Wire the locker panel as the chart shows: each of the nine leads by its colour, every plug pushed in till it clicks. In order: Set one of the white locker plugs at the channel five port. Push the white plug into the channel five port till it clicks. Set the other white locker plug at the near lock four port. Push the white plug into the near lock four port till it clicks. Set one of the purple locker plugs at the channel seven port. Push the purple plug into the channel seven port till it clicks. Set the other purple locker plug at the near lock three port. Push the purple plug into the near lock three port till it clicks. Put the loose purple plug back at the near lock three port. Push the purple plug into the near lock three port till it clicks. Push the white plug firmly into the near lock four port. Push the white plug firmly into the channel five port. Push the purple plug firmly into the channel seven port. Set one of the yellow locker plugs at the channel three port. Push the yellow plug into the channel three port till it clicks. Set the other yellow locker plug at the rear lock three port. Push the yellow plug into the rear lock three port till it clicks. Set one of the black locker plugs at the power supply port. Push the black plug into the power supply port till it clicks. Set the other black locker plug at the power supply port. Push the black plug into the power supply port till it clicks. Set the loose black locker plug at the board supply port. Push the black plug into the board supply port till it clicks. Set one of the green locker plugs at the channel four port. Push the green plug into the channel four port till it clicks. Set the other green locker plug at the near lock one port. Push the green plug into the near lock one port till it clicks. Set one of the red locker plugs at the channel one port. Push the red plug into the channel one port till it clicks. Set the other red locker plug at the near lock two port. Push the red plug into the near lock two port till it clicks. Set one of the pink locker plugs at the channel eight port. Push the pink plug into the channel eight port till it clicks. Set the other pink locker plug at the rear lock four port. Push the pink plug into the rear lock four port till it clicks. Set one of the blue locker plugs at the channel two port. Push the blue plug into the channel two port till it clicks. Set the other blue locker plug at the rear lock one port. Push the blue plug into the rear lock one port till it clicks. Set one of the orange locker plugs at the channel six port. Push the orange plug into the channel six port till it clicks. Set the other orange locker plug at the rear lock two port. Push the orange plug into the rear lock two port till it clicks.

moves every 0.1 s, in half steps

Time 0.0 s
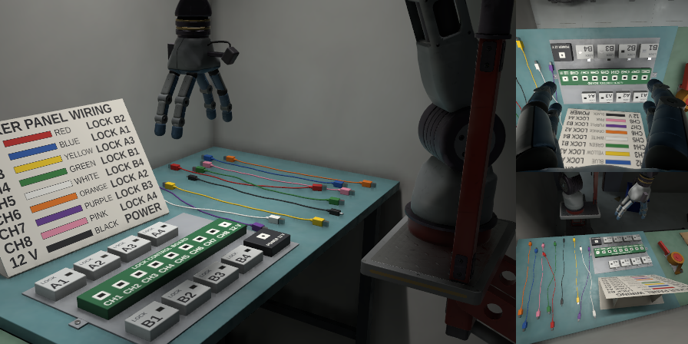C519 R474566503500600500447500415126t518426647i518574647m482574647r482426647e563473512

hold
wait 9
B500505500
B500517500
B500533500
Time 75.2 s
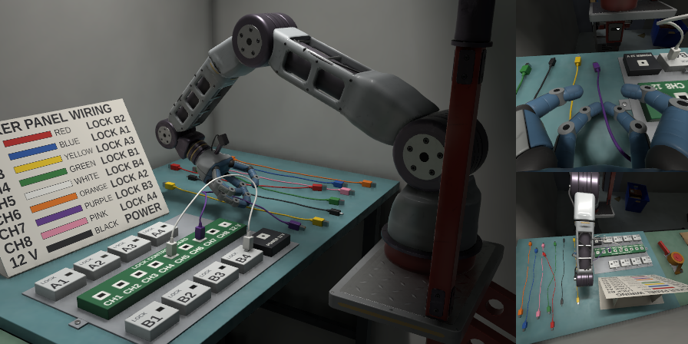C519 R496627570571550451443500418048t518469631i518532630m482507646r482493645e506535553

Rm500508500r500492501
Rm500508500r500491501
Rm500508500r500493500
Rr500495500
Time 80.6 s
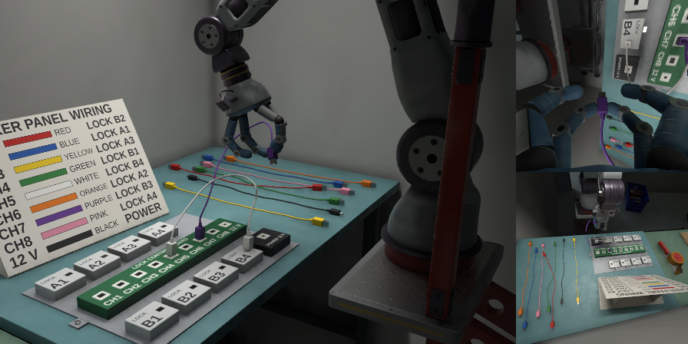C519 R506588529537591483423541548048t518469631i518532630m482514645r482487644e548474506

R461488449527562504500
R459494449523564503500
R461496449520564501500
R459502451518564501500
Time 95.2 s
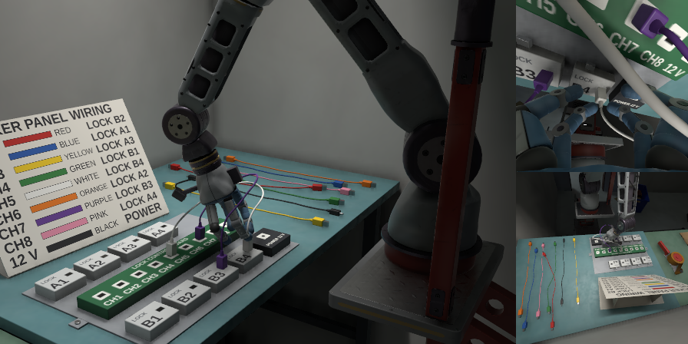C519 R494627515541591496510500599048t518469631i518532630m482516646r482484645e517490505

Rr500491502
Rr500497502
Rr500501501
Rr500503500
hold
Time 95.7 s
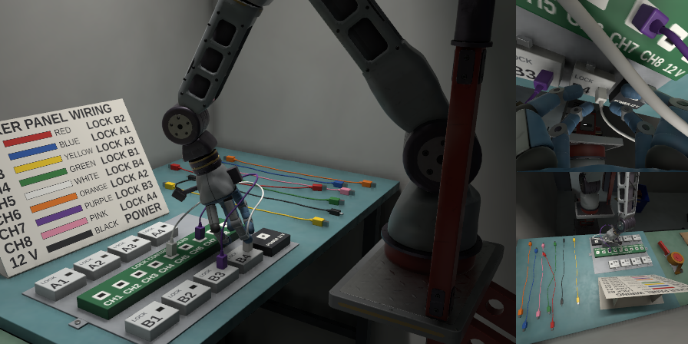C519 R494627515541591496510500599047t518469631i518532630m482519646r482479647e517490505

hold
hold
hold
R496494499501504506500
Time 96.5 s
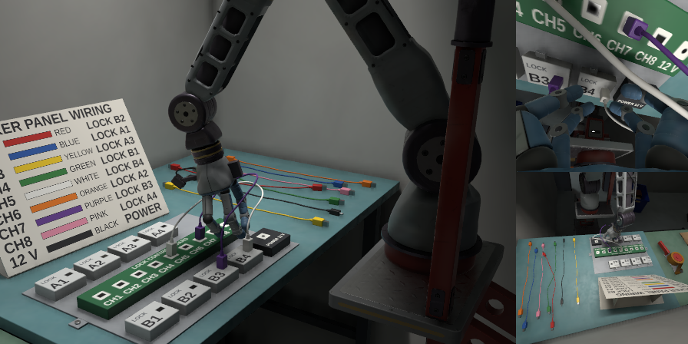C519 R490623514529595493523500597047t518469631i518532630m482519646r482480647e524485504

R474466485501536508500
R472464486501536504500
R471464484498536500500
R466462485497536496500
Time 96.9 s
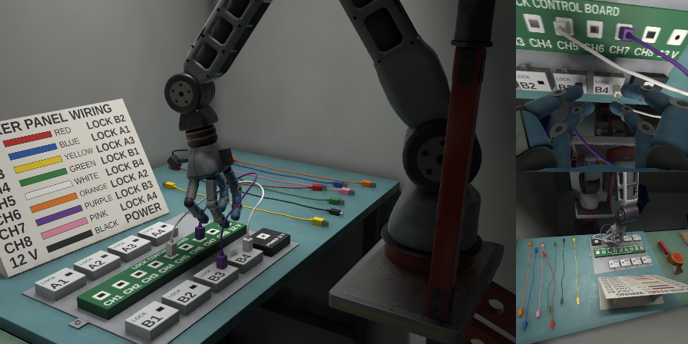C519 R484615510523596487548501588047t518469631i518532630m482519646r482480647e528482503

R460456487497536494500
R448448491497530494500
R437446497495522495500
R428454506497506494500
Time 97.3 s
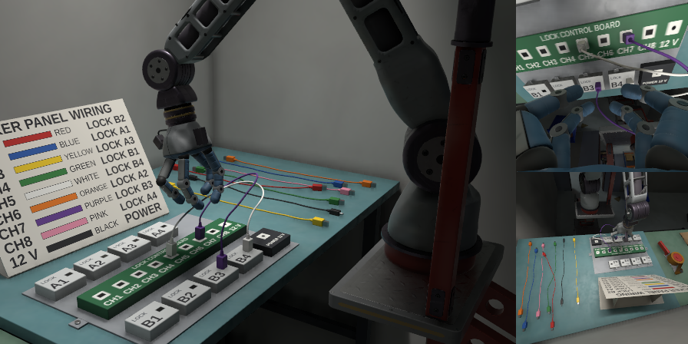C519 R473605508523595480566500575047t518469631i518532630m482519646r482480647e527483502

R421468515497494494500
R418498520495482491500
R422528521490474487500
R441558512490470485500
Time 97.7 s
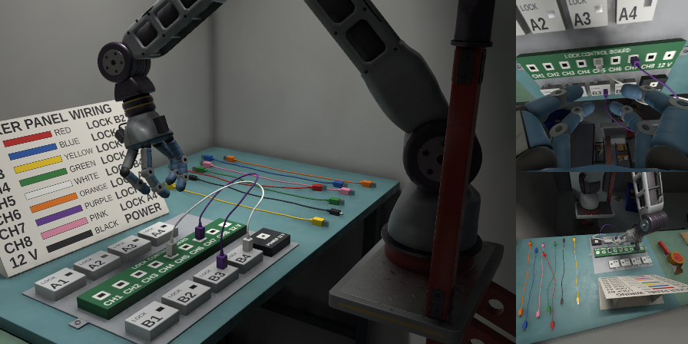C519 R456603512532592479557499582047t518469631i518532630m482519646r482480647e513493506

R464574503490470485500
R491586491492470485500
R512586486492472487500
R522568483495478491500
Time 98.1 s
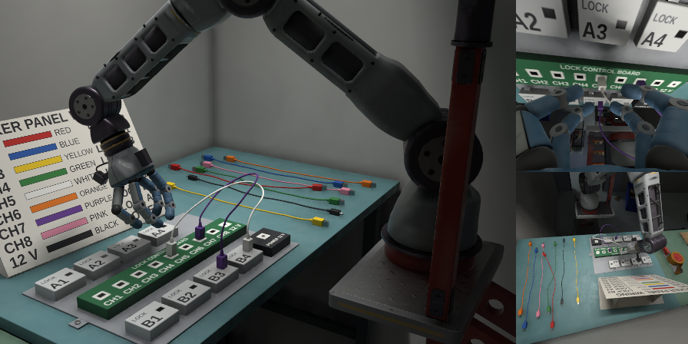C519 R454620511547586481537500593047t518469631i518532630m482519646r482480647e498509506

R520548485497486494500
R511524490500492498500
hold
R502500500500500500500
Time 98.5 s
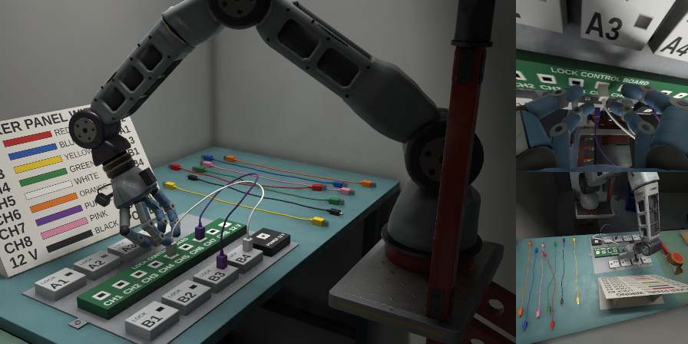C519 R456626509550585484530500595047t518469631i518532630m482519646r482480647e495512505

hold
R500500500
hold
R498500502
R498502502
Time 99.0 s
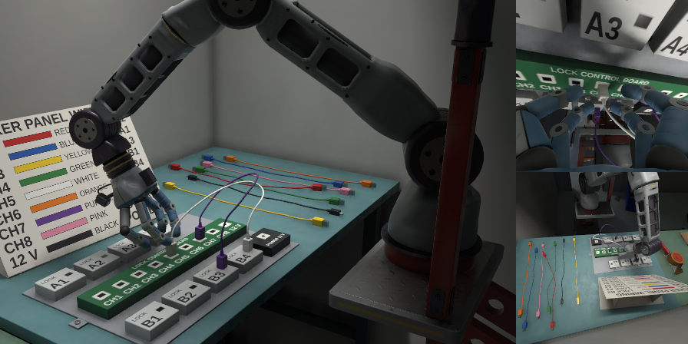C519 R456627509550585484531500595047t518469631i518532630m482519646r482480647e495512505

hold
R500502502
hold
hold
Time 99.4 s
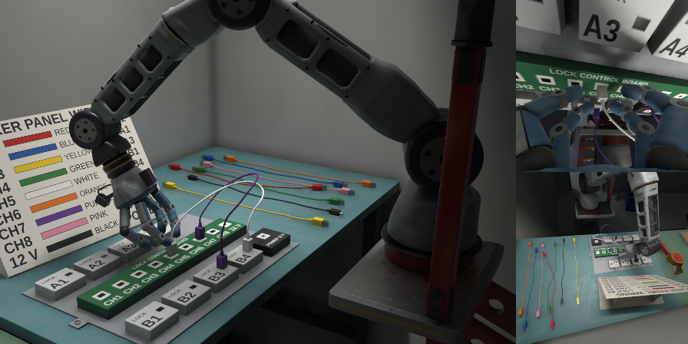C519 R456627509550585484531500595047t518469631i518532630m482519646r482480647e495512505

hold
Rm500492500r500508500
hold
Rm500492500r500508500
Rm500492499r500509499
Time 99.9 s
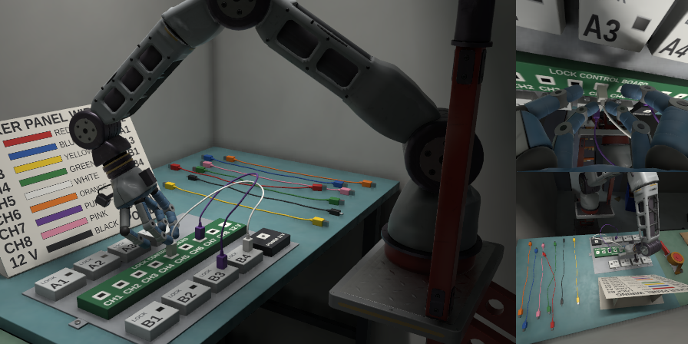C519 R456627509550585484531500595047t518469631i518532630m482512647r482488647e495512505

hold
Rr500505499
Rm500496499r500506498
Rm500493497r500508496
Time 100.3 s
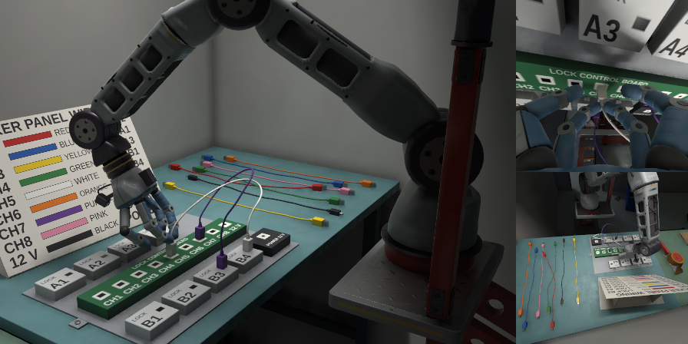C519 R456627509550585484531500595047t518469631i518532630m482509647r482491647e495512505

Rm500490496r500511495
Rm500488495r500512494
Rm500487495r500513494
Rm500487494
hold
R502506500
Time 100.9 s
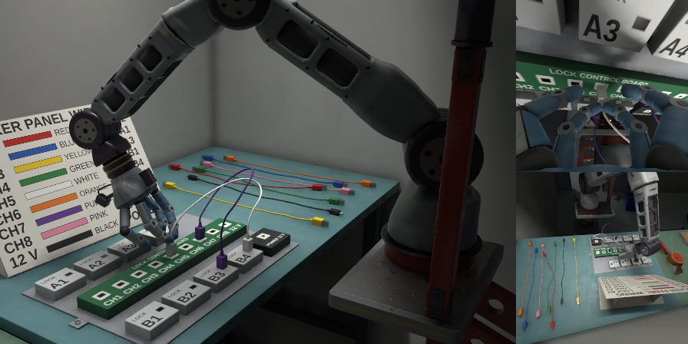C519 R456627509550585484531500595048t518469631i518532630m482509646r482491646e495512505

R502510498
R502514498
R504518497m500496499r500504499
R504516499m500494499r500506498
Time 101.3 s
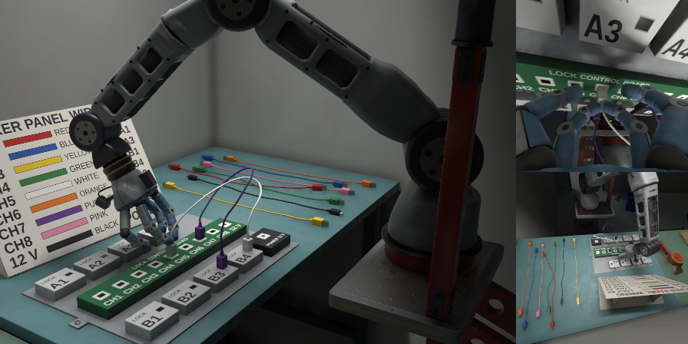C519 R456628509551585484531500595048t518469631i518532630m482509645r482491646e495513505

Rm500492499r500508498
R502508500r500509499
R500500500m500493500r500508500
R500500500m500492499
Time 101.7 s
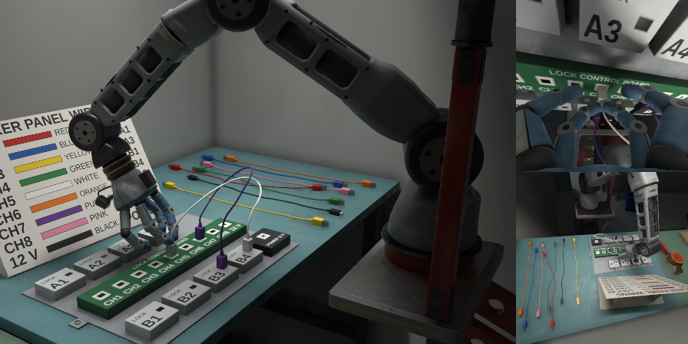C519 R456627509551585483531500595048t518469631i518532630m482508647r482491647e495513505

hold
Rm500497497r500503497
Rm500498498
Rm500506499r500494499
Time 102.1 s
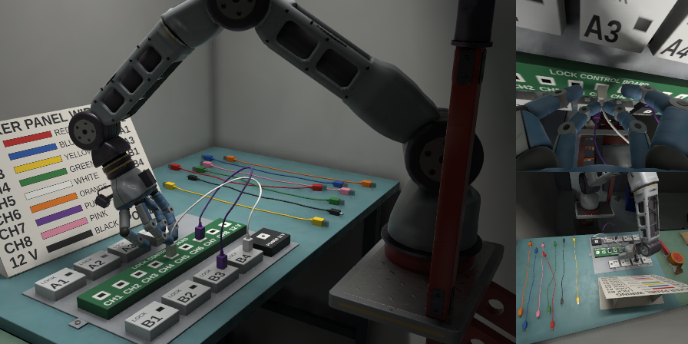C519 R456627509551585484531500595047t518469631i518532630m482509647r482490647e495513505

Rm500506499r500493500
Rm500507500r500490501
Rm500509501r500491501
Rm500506501r500495500
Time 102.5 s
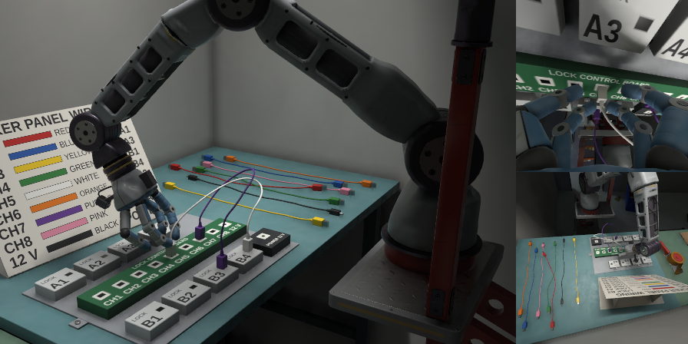C519 R456628509550585484531500595047t518469631i518532630m482516646r482482647e495513505

Rr500499500
hold
hold
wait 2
R489496508500506502500
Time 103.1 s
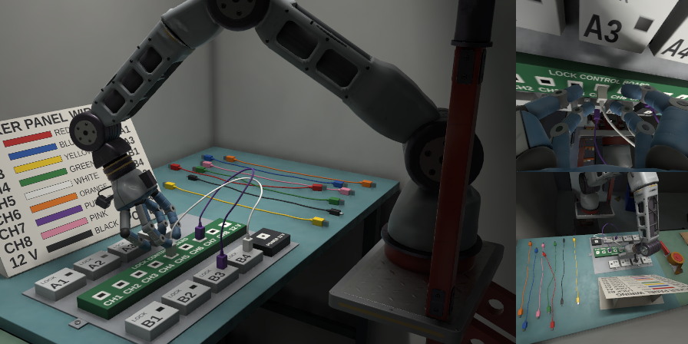C519 R456628509550585484531500595047t518469631i518532630m482519647r482480647e495513505

R478492519501512504500
R479488539503518504500
R485486555503522504500
R503488562500522502500
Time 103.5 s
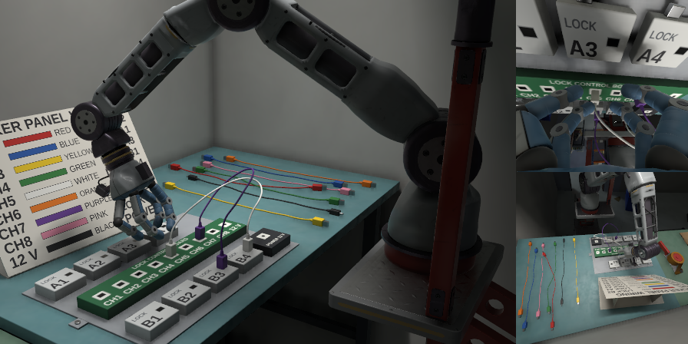C519 R452625517546586479542500591047t518469631i518532630m482519647r482481647e496513511

R521490562500518502500
R534494558500514500500
R541498551500512500500
R551504535500510500500
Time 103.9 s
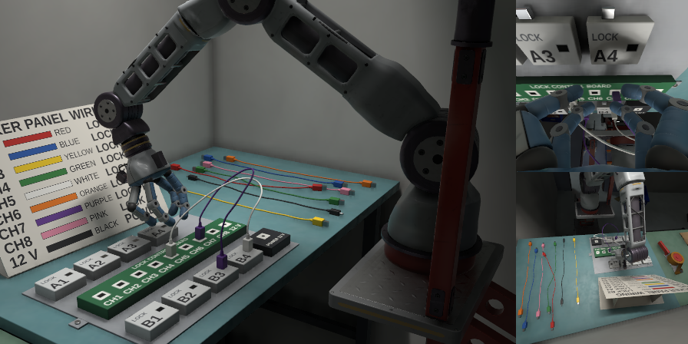C519 R459624529543586473553500585047t518469631i518532630m482519647r482481647e501510519

R557508518500508500500
R547510502
R533508489
R517506490
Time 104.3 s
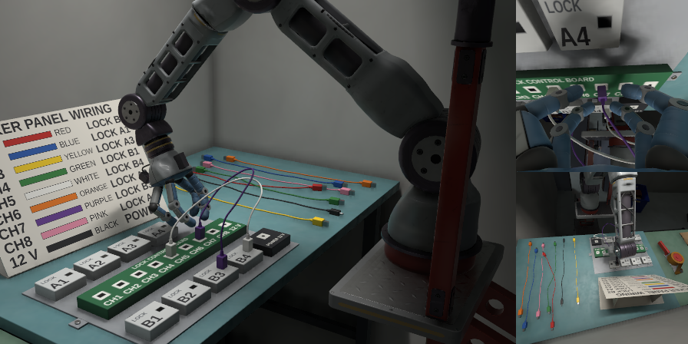C519 R468626530541587472556500583047t518469631i518532630m482519647r482481647e505506521

hold
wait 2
R498502500
R498504500
hold
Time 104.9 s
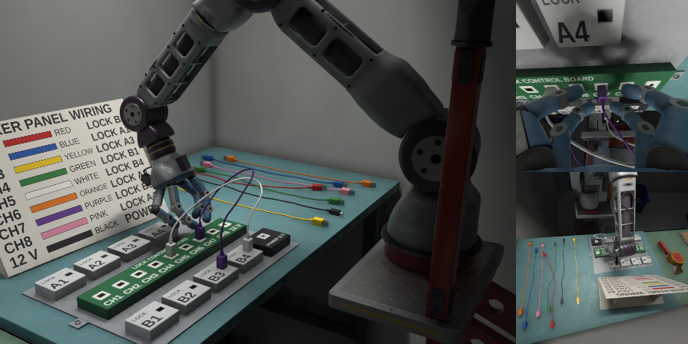C519 R469627530542586472556500583047t518469631i518532630m482519647r482481647e505506521

hold
hold
Rm500492500r500509500
hold
Rm500491499r500509499
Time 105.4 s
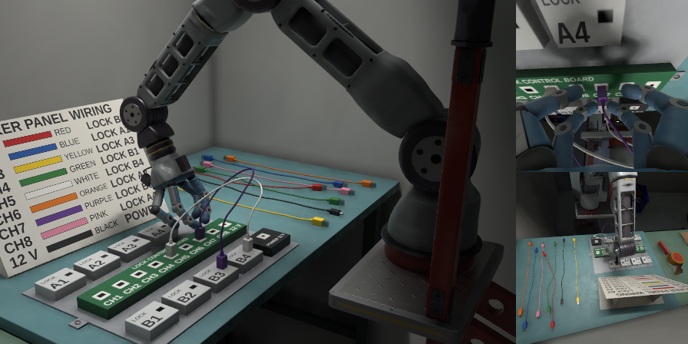C519 R469627530542586472556500583047t518469631i518532630m482513647r482487647e505506521

Rm500491498r500508498
hold
Rm500493498
Rm500491498r500505499
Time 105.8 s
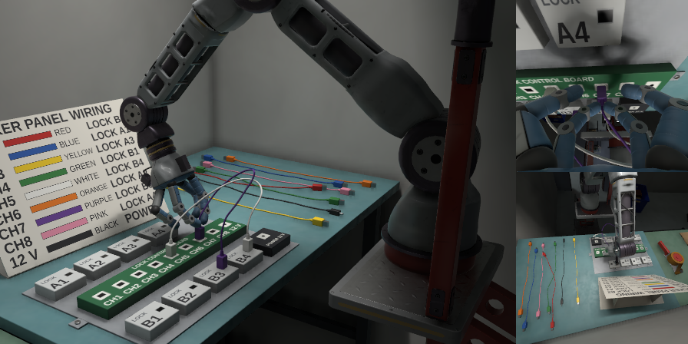C519 R469627530542586472556500583047t518469631i518532630m482509646r482491646e505506521

Rm500490497r500507498
Rm500489497r500510497
Rm500488495r500512495
Rm500488494r500514494
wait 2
R502506500
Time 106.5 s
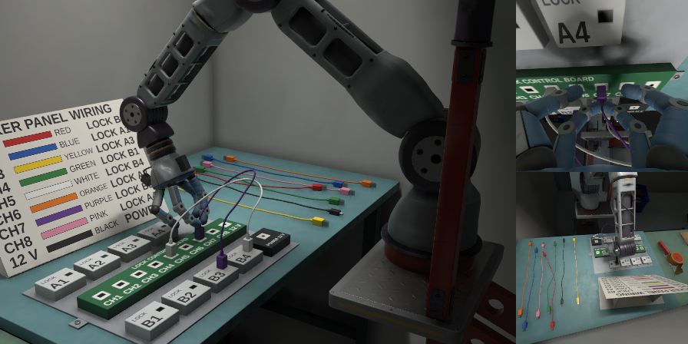C519 R469627530542586472556500583047t518469631i518532630m482508647r482491647e505506521

R502512498
R502516498
R502518498
R504516499m500497499r500503499
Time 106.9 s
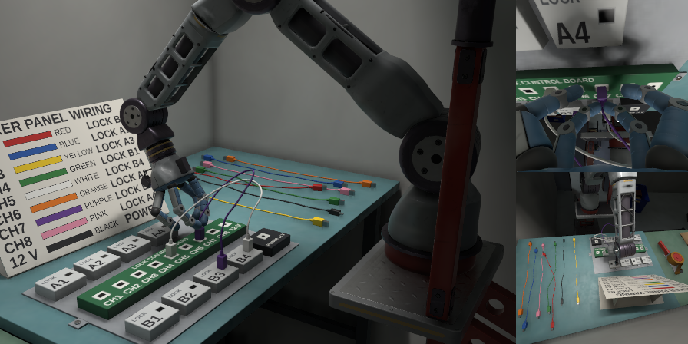C519 R469628529542586472556500583047t518469631i518532630m482508646r482492646e504507521

Rm500495499r500504499
R502508500m500494499r500506499
R500502502m500492499r500508499
R500500500m500491498
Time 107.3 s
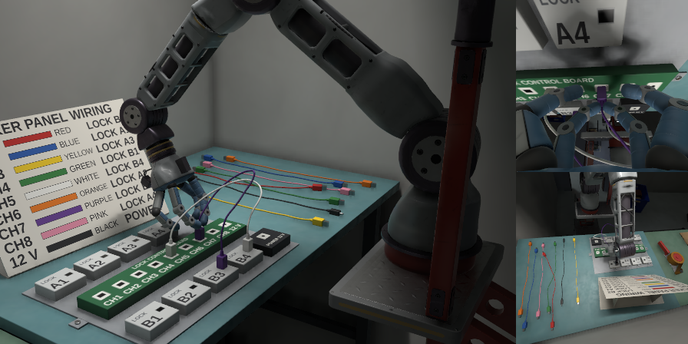C519 R469627530542586471556500583048t518469631i518532630m482508646r482491646e504507521

R500502500m500490497r500510498
hold
hold
Rm500506499r500494499
hold
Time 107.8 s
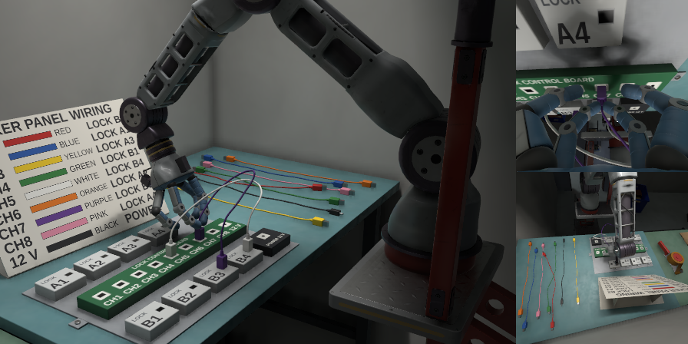C519 R469627530542586472556500583047t518469631i518532630m482508647r482491647e505507521

Rm500506499r500494499
Rm500508500r500493500
Rm500507501r500493500
Rr500495500
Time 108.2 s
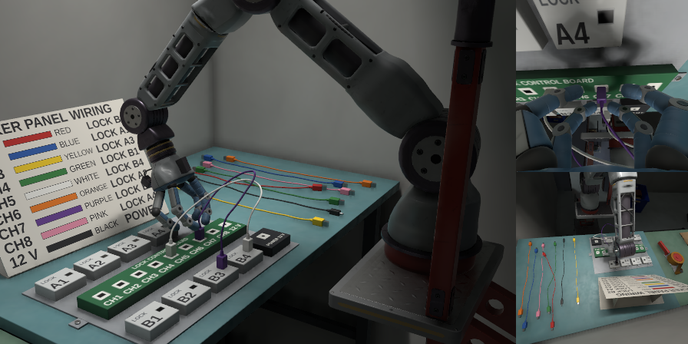C519 R469628530542586472556500583047t518469631i518532630m482517646r482483646e505507521

hold
hold
hold
R493478507503502506500
R486450514506502511500
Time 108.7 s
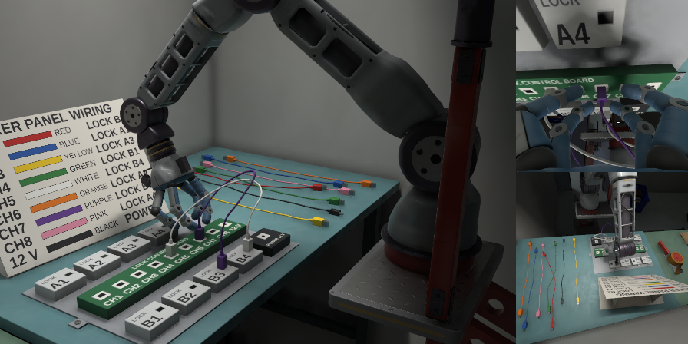C519 R469627530541587472556500583047t518469631i518532630m482519647r482480646e506505521

R485418526508504517500
R491404538507504519500
R517402546503490520500
R543420547494472517500
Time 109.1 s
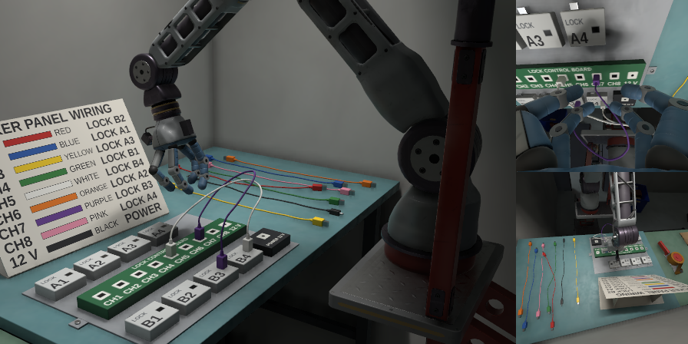C519 R467607538528593476555505583047t518469631i518532630m482519647r482480646e518493519

R560448540484446512500
R565480531477426507500
R564498521470418504500
R561506516466416503500
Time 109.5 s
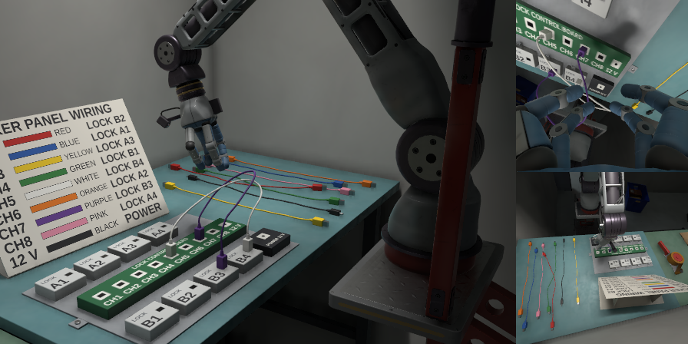C519 R481600545532591476509523597047t518469631i518532630m482519647r482480646e526488520

R558510514464416503500
R556510512460418504500
R555512515456422502500
R557514516454424502500
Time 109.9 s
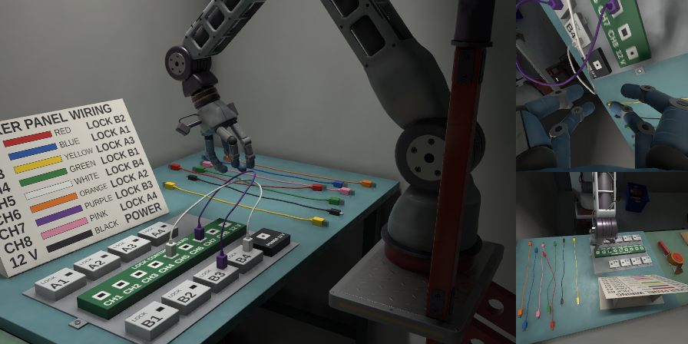C519 R494602548545585473453548574047t518469631i518532630m482519647r482480646e526489524

R557514518450424505500
R555512519447426507500
R554514523445430508500
R554516527443432508500
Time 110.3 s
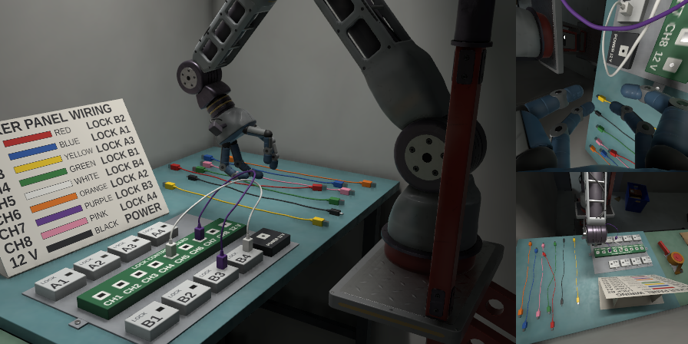C519 R506605552557577469424563516047t518469631i518532630m482519647r482480646e526492529

R555518531439436509500
R555522535435438511500
R556528539431442514500
R554536541429446514500
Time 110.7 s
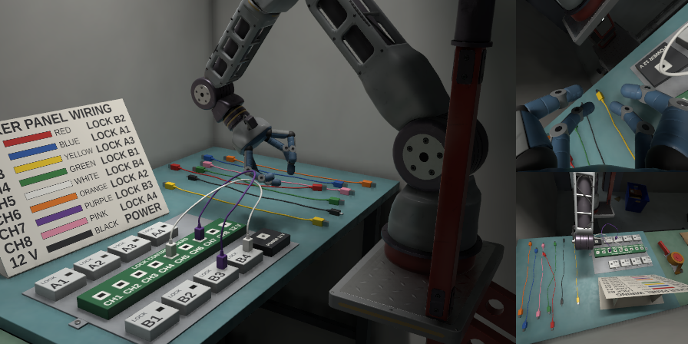C519 R518610559566566463426547452047t518469631i518532630m482519647r482480646e525499539

R554550543427450514500
R550562541430456516500
R533564532445468512500
R517554518464480505500
